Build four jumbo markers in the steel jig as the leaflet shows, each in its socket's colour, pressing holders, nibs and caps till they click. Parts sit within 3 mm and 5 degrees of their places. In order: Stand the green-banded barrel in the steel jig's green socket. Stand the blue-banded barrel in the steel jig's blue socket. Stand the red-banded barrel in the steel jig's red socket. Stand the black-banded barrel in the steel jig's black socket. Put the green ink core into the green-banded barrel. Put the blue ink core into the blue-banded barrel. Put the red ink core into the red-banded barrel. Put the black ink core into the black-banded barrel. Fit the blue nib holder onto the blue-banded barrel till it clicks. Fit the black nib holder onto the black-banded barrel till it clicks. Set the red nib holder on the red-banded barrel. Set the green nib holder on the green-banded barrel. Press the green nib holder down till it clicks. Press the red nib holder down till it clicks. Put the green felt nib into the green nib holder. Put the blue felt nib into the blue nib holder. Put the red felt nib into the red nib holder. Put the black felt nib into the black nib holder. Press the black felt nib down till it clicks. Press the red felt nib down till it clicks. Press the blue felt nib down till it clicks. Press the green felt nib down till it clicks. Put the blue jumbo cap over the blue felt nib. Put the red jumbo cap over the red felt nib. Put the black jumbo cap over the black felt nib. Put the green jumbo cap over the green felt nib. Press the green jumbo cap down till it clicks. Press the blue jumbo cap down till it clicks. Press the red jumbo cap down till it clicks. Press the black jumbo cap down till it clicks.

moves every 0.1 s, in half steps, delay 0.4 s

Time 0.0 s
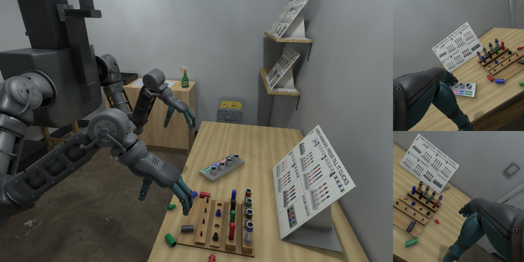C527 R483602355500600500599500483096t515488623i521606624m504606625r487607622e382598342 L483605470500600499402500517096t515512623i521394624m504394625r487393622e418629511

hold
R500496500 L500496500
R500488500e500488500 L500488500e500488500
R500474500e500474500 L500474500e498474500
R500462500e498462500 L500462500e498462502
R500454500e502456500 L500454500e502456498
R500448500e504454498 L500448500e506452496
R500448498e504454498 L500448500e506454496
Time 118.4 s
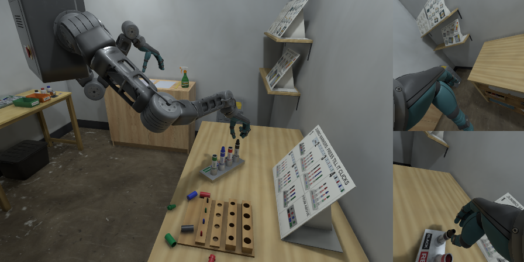C527 R552626492500600499594501535028t515525624i523568625m506569625r490540566e474566411 L443562561501600499425500434096t515512623i521394624m504394625r487393622e369586538

hold
Rt500499501i500502501m500499499
Rt500491502i499511503m500491494
Rt500478502i496524502m499478478
Rt500469499i494529498m500478463
Rt501473497i495524496m499488463
Rm501497475
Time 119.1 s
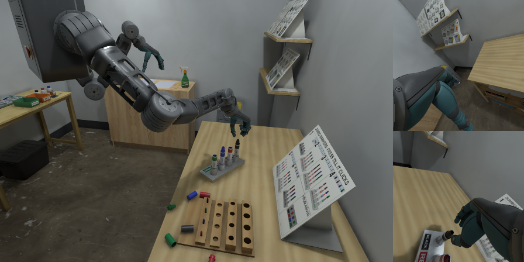C527 R552624492499600499594501535030t514524625i523570626m506568625r490540566e474566410 L443562561501600499425500434096t515512623i521394624m504394625r487393622e369586538

Ri497505498m501498491
Rm501499494
hold
R496488490502502500500t500511501i500490500e502490484
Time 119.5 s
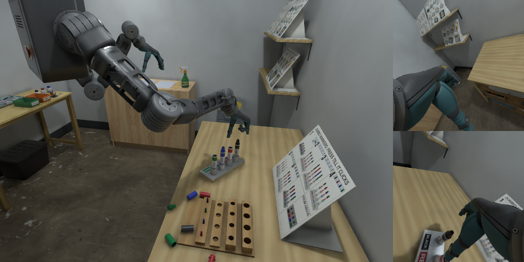C527 R552624492499600499594501535067t515492624i518603625m505544583r490540566e474566410 L443562561501600499425500434096t515512623i521394624m504394625r487393622e369586538

R490470474504504502500i500489500e501480462
R485468444504508502500t500514501i500489500e493472436
R477484414506510502500t500511500i500489500
R470502395508512502500t500512500i500488500
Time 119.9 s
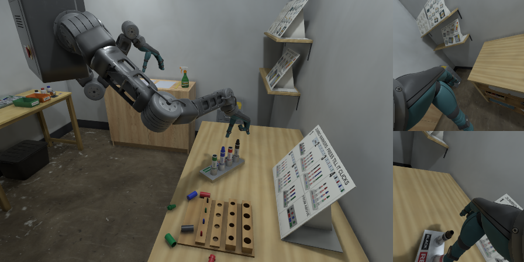C527 R552624492499600499594501535068t515489623i515601625m506543574r490540566e474566410 L443562561501600499425500434096t515512623i521394624m504394625r487393622e369586538

R468514391510512504500t500511500i500489500
R468520395510512504500t500510500i500488500
R470522397510514502500t500510500i500489500
R472522401510514502500t500509500i500494500e477424432
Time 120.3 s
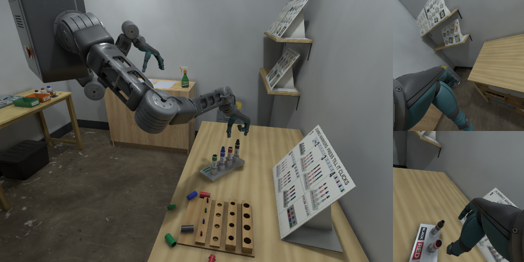C527 R547620475498600504596501528040t515508625i515582626m506543574r490540566e471558392 L443562561501600499425500434096t515512623i521394624m504394625r487393622e369586538

R474522410510512502500t500500499i500497499e485422446
R475520418510512502500t500501500i500499500e473450456
R471522413510514502500t500507499i500492499e437500457
R466526399510516502500t502523495i503479494m500500498r500501498e411522454
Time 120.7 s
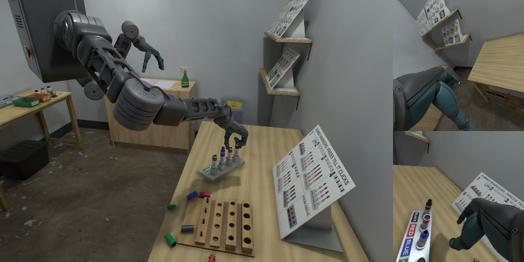C527 R542624456497599511598501519023t515519625i515570626m506543574r490540566e466549379 L443562561501600499425500434096t515512623i521394624m504394625r487393622e369586538

R464528389512518502500t500501500i500499500m500500501r500501500
R468526387512518500500t499496501i498509502m500500501r500500501
R470524389512518500500i498513503e408520474
R468526391512516500500e402532484
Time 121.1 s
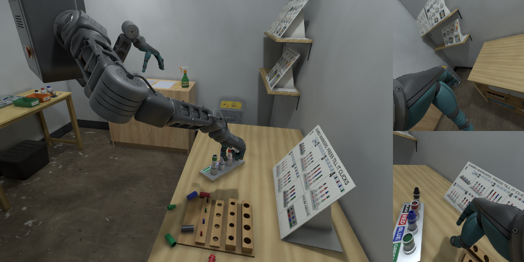C527 R536628438497598519600501510014t515525624i516564625m506543574r490540566e459539368 L443562561501600499425500434096t515512623i521394624m504394625r487393622e369586538

R466526391512516500500e408530492
R466526391512518498500e422518495
R468526395512518498500e438510497
R466526395512516498500e450504497
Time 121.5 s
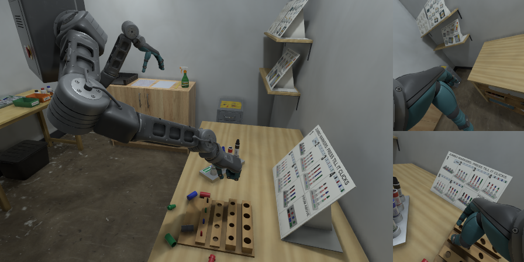C527 R530633415500596528600501497015t515526624i515568625m506543574r490540566e440542361 L443562561501600499425500434096t515512623i521394624m504394625r487393622e369586538

R468524395512514498500e452512503
R468524393510514498500e440546523
R468526395510514496500e437572541
R466532399510514496500e455570545
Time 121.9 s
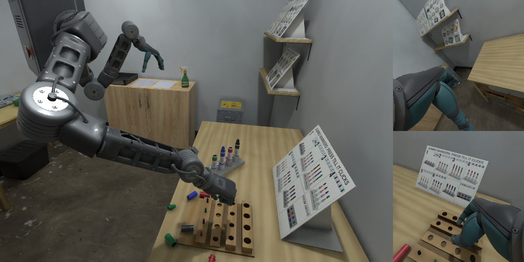C527 R523638393504593537599502485015t515526624i515568625m506543574r490540566e423547359 L443562561501600499425500434096t515512623i521394624m504394625r487393622e369586538

R470538403508512496500
R474542412508510498500
R479550434506508498500
R487554458504506498500
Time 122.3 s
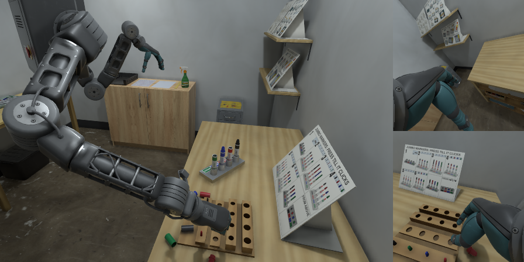C527 R516643371510589544597501475015t515526624i515569625m506543574r490540566e412555363 L443562561501600499425500434096t515512623i521394624m504394625r487393622e369586538

R494548480
R498534492500502500500
R500518498
hold
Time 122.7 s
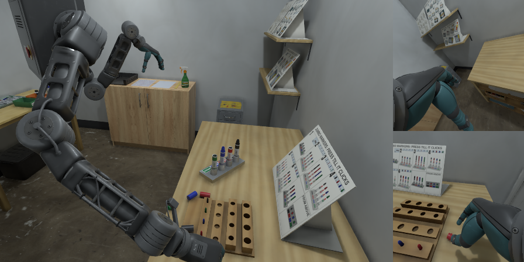C527 R512653355515587548595501468015t515526624i515569625m506543574r490540566e411566371 L443562561501600499425500434096t515512623i521394624m504394625r487393622e369586538

R500502500
hold
hold
R504508504498502500500
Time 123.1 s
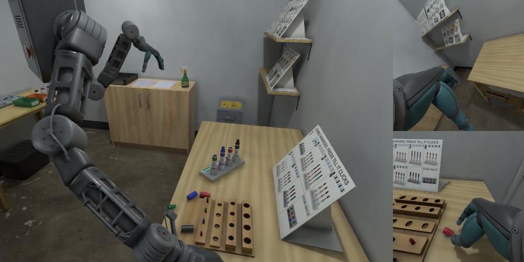C527 R511659354516586548595501467015t515526624i515569625m506543574r490540566e416571376 L443562561501600500425500434096t515512623i521394624m504394625r487393622e369586538

R506516508
R506520512
R506518512
R506520512
R506522514
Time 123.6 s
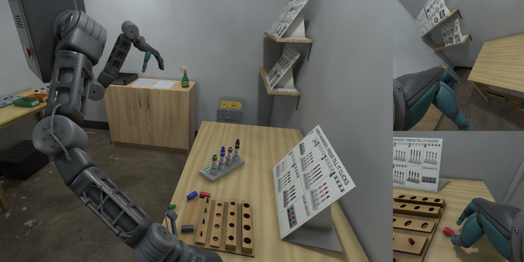C527 R512661355516587547594501467015t515526624i515569625m506543574r490540566e416572376 L443562561501600499425500434096t515512623i521394624m504394625r487393622e369586538

R504518512
R502512508t500505500i500495500
hold
Ri500495500
